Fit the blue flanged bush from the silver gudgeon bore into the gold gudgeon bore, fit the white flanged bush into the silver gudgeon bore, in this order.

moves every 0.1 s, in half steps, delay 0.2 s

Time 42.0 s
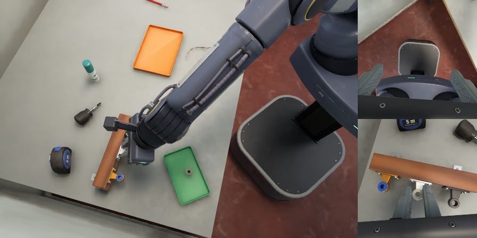C567 R469667290450586496492500600017e549576338 L588592284500600500436500577110e667533284

hold
R504502501
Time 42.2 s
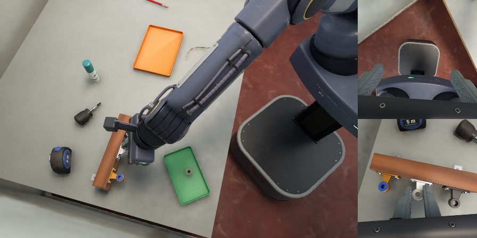C567 R469667290450586496492500600017e549576338 L588592284500600500436500577110e667533284

R504506501
R502506501
R502506501
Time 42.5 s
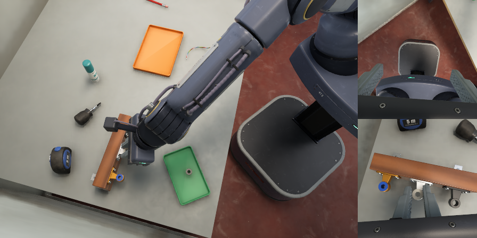C567 R469667290450586496492500600017e549576338 L588592284500600500436500577110e667533284

hold
hold
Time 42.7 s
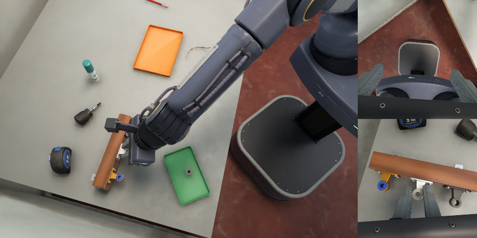C567 R469668290450586496492500600017e549576338 L588592284500600500436500577110e667533284

hold
R501504503
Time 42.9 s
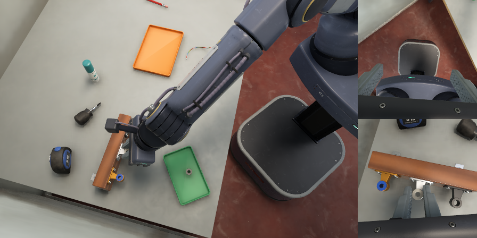C567 R469668290450586496492500600017e549577337 L588592284500600500436500577110e667533284

R501508503
R502510501
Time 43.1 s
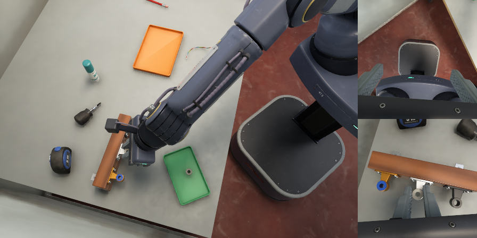C567 R469668290450586496492500600017e549577337 L588592284500600500436500577110e667533284

R502506501
R502502501
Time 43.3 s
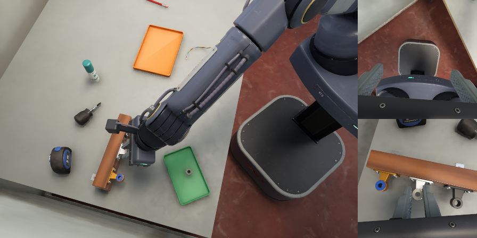C567 R469670290450586496492500600017e549577337 L588592284500600500436500577110e667533284

hold
hold
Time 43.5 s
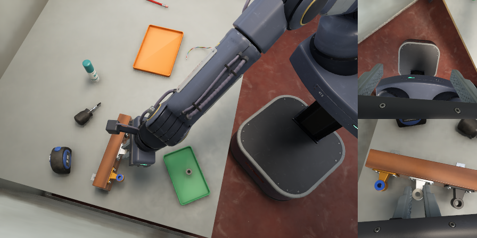C567 R469670290450586496492500600017e548578337 L588592284500600500436500577110e667533284

R502500501500500500508
hold
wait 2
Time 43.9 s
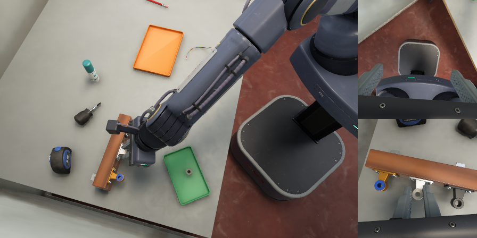C567 R469670290450586496492500600017e548578337 L588592284500600500436500577110e667533284

hold
hold
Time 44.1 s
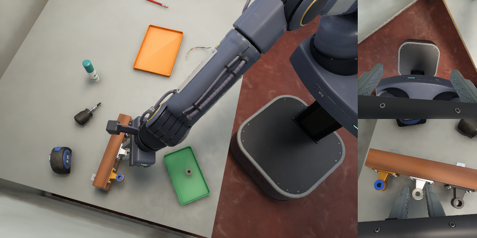C567 R469671290450586496492500600025e548578337 L588592284500600500436500577110e667533284

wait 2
R503476503
R507452504500500500535
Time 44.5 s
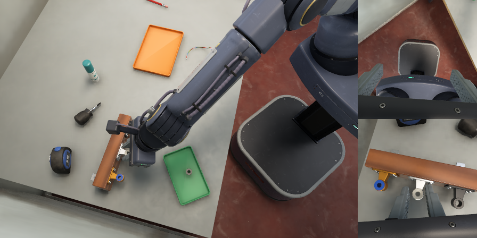C567 R469671290450586496492500600025e548578337 L588592284500600500436500577110e667533284

R520428510
R534418517
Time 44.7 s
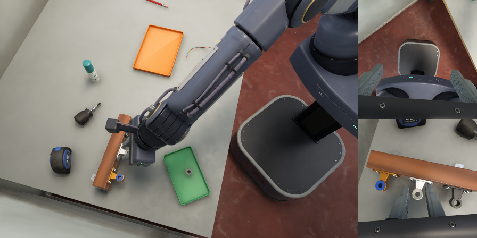C567 R469667290450586496492500600025e549577337 L588592284501600500436500577110e667533284

R542426521
R543444522
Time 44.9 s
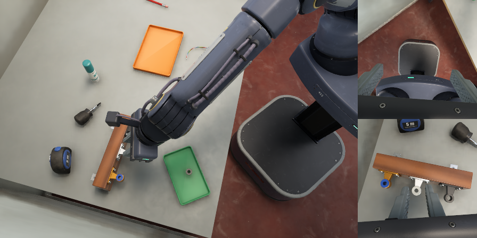C567 R472659292450586496492500600025e551571339 L588592284501600500436500577110e667533284

R534464519
R523478514
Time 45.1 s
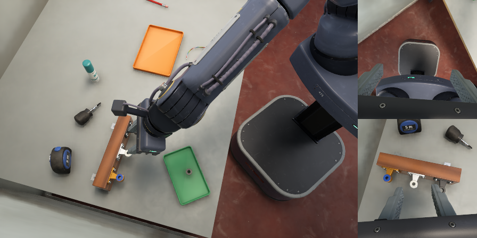C567 R476652294450586496492501600052e555564343 L589592284501600500436500577110e667533284

R513490506
hold
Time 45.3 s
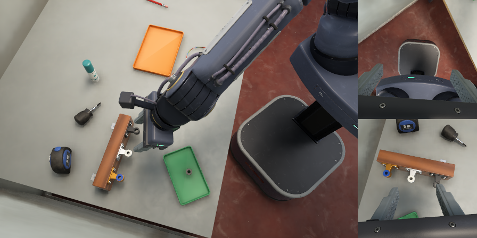C567 R480649296450586496492500600060e558559345 L589592284500600500436500577110e667533284

hold
hold
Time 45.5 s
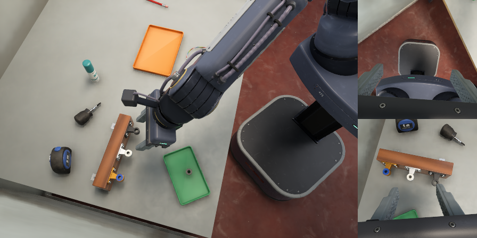C567 R481648296450586496492500600060e559558346 L588592284501600500436500577110e667533284

hold
hold
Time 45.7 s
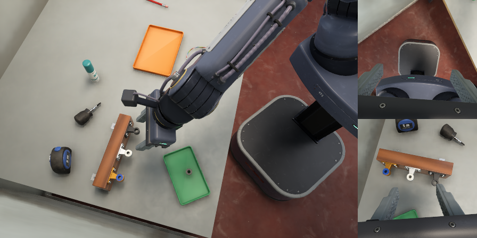C567 R480648296450586496492500600060e559558346 L588592284501600500436500577110e667533284

hold
hold
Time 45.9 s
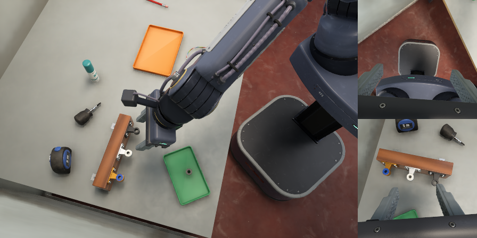C567 R480648296450586496492500600060e559558346 L588592284500600500436500577110e667533284

hold
hold
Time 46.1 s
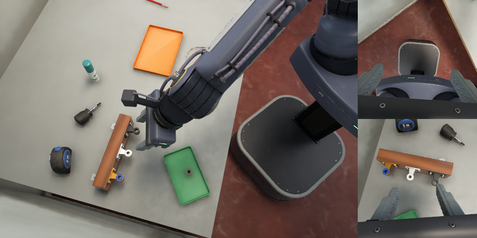C567 R480648296450587496492500600060e559558346 L588592284500600500436500577110e667533284

done
